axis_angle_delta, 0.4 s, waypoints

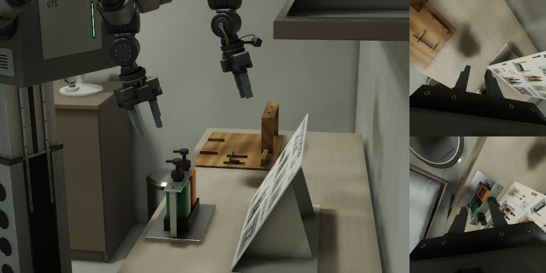R 385 12 252, 19 16 -97, 32 92 22, 48. L 455 361 282, 28 7 -96, 80 -58 19, 34. Camera 1508 -1240 733, -58 76 -29, 80 60 -1

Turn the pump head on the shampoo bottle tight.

right position: -0.9 -0.7 0.1; rotation: -0.17 -0.21 0.96 41.7
left position: 0.0 0.0 0.0
